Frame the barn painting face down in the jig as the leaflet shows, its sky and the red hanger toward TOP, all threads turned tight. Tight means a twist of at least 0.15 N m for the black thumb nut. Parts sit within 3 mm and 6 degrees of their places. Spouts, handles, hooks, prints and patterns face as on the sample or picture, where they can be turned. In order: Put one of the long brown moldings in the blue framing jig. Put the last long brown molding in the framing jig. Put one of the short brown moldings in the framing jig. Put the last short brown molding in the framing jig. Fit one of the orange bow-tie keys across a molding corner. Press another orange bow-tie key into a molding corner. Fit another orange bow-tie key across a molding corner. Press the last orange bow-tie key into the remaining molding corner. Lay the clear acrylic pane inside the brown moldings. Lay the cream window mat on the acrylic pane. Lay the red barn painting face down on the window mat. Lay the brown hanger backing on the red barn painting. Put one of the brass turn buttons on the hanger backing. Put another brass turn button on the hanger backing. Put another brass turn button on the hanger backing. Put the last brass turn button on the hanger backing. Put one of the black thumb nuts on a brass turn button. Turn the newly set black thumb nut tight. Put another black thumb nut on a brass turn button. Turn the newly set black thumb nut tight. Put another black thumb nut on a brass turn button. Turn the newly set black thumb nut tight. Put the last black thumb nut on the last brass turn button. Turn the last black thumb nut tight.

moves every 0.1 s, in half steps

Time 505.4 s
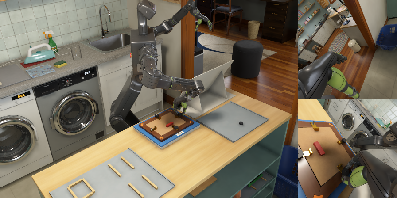C531 R535751628500600500412500547009t514529624i515563625m506544574r490540566l479539559e494675600 L603684823500600500400500497096t515512623i521394624m504394625r487393622l472396602e531684855

R500498500500586500500t502513497i502487496
R500498500500598500500t503513497i502487496m500500497r500500497l501500497e444476501
R498498498500600498500m500500497r500500497l501501498
R498498498500600498500m500500497l501501498
R498498498500600500500m500500497r499500497l500500498
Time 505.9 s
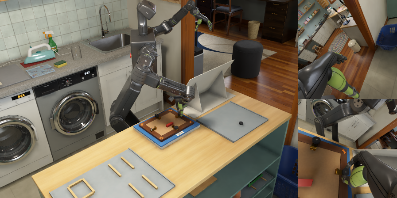C531 R535751628500600500482500598008t515530624i515563626m507544569r491540561l479540555e480668601 L603684823500600500400500497096t515512623i521394624m504394625r487393622l472396602e531684855

R498498498500600500500
R498498498500594498500m500500497r500500497l500500498
R496498498500560498500
Rt501511497m500500497r500501498l500501498
R498498500500504500500
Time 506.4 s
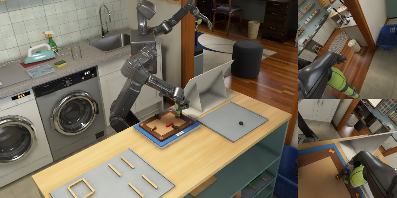C531 R535751628500600500536500593008t515530624i515563626m507544565r490541558l479540552e468661605 L603684823500600500400500497096t515512623i521394624m504394625r487393622l472396602e531684855

Rm500501498
Rm500501498r500501499l500501499
R498498500500498498500t501508498i502489497
R498498500500492498500t500503499i500496499m500499500
R498498500500480500500t500499500i500501500m500499501r500499501l500499501
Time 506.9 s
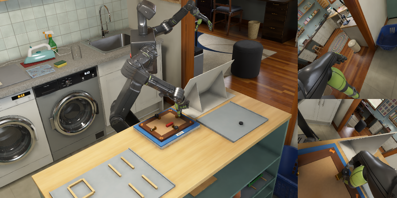C531 R535751628500600500534499594009t515530624i515564626m507545563r490542556l478542551e468662605 L603684823500600500400500497096t515512623i521394624m504394625r487393622l472396602e531684855

R498498500498446500500t500497500i500503500
R498498500500412500500t500496500i500503500m500500501
R500500502500396502500t500497500
R500500502500394502500t500499500
R498498502500394500500m500500502r500500502l501500501
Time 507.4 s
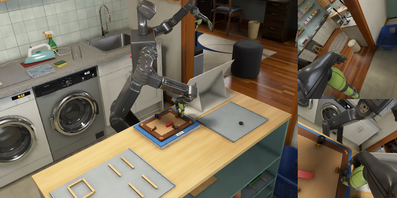C531 R535751628500600501452500588015t515526624i515568626m507544564r490541558l478541552e483669601 L603684823500600500400500497096t515512623i521394624m504394625r487393622l472396602e531684855

R498498502500394500500m500499506l501498503
R498498502498394500500m500499504r500501504l501499505
R498498502498402500500m500498504r500500504
R498498502498438502500m499499503l500500503
Rr500500502
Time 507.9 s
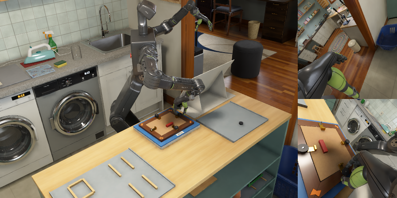C531 R535751628500600500404500529014t515526624i515568626m506542571r491541563l479539558e496676600 L603684823500600500400500497096t515512623i521394624m504394625r487393622l472396602e531684855

R496498502500498500500m500500502r500500502l500500502
Rm500501502
R498498500t500504500i500493499m500502503r500499502
R498498500500504500500
R498498502500508500500t500504500i500494500
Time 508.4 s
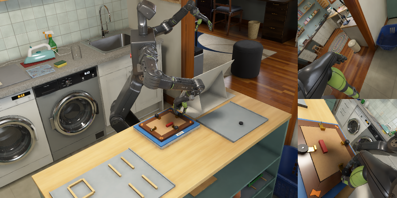C531 R535751628500600500405500530010t515529624i515565626m506543574r491540565l479539559e496676600 L603684823500600500400500497096t515512623i521394624m504394625r487393622l472396602e531684855

R498498500500518500500t500499500i500499500
R498498500500534500500t500505498i501494498m500500499
R498498500500562500500t501510497i502489496m500500497r500500498l500500498
R498498500500586500500t502513497i502487496r500500497
R500498500500596498500m500500497l501500497e444478501
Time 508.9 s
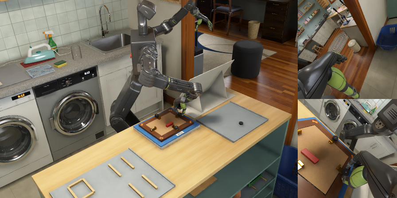C531 R535751628500600500433500574009t514530624i516563625m506544572r491540563l479539557e490673600 L603684823500600500400500497096t515512623i521394624m504394625r487393622l472396602e531684855

R498498500500600498500m500500497r500500497
R498498500500602498500m500500497r500500497l501501498
R498498498500600500500m500500497l500500498
R498498500500600500500m500500497r499500497l500500498
R498498498500594498500
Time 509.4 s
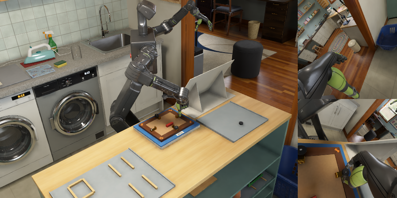C531 R535751628499600500519500598008t515530624i515564625m506544567r490540559l479540554e473665603 L603684823500600500400500497096t515512623i521394624m504394625r487393622l472396602e531684855

R498498498500560498500m500500497r500501497l500501498
hold
Rm500500497l500501498
hold
Rt501508498i501490497m500501499r500501499
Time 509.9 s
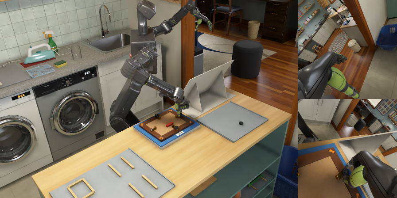C531 R535751628500600500536500593008t515530624i515564625m507544563r491541557l478541552e468662605 L603684823500600500400500497096t515512623i521394624m504394625r487393622l472396602e531684855

R498498500500492500500t500503499i500497499m500500501r500501500
R498498500500478500500t500499500i500501500r500500501l500500501
R500498500500446500500t500497500i500503500r500499501
R500498502500412500500t500497500
R500498502500396500500
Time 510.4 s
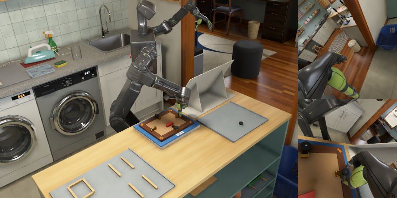C531 R535751628500600500489500599013t515528624i515567626m507544564r491540558l478541552e475666603 L603684823500600500400500497096t515512623i521394624m504394625r487393622l472396602e531684855

R500498502500394500500
R498498502498394500500m500500502r500500501l500499501
R496498502498394500500t500499500m500499506r500500503l501499504
R496498502500394502500m500500503r500499504l500500503
R498498502500402502500m500498504r499500506l500500503
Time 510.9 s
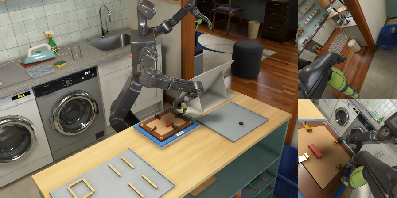C531 R535751628500600501411500546014t515526624i515568626m507544568r491540561l478540556e492674600 L603684823500600500400500497096t515512623i521394624m504394625r487393622l472396602e531684855

R500498502498438500500m500499504r499501504
Rr500501503l500500502
Rr500500502
Rm500501502
Rt500504500i500494500m499501502l501499502
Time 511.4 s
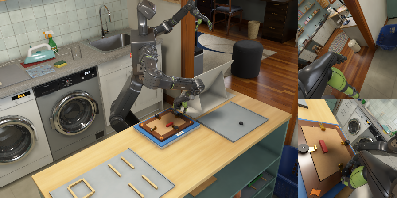C531 R535751628500600500404500529014t515526624i515568626m507543573r490540566l478540558e496676600 L603684823500600500400500497096t515512623i521394624m504394625r487393622l472396602e531684855

R498500500500502500500
R498500502500508500500i500494500
R498498502500520500500t500499500i500497499
R498498500500534500500t500504499i501493498r500500499
R498498500500560500500t501510498i502489497m500500497r500500497l500500498
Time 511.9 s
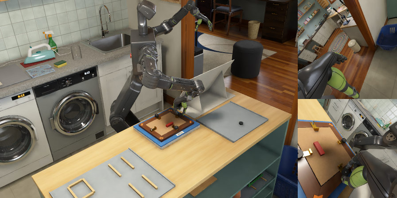C531 R535751628500600500410500543010t514528624i515564626m506543574r490540566l479539559e494675600 L603684823500600500400500497096t515512623i521394624m504394625r487393622l472396602e531684855

R498498500500586500500t502513497i502486496
R498498500500598498500i502487496m500500497r500500497l501500497e442474502
R498498498500600498500t503513496i502487496m500500497r500500497
R500498498500600498500m500500497r500500497l501501498
R498498498500600500500m500500497r500500497l500500498
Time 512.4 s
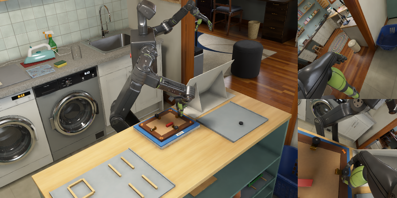C531 R535751628500600500482500598008t515530624i516563626m506543569r490540561l479540555e480668601 L603684823500600500400500497096t515512623i521394624m504394625r487393622l472396602e531684855

R498498500500600498500t502512497i501486496m500500497r500500497l500500498
R498498498500594498500
R498498498500560498500m500500497r500501498l500501498
R498498498500522498500
hold
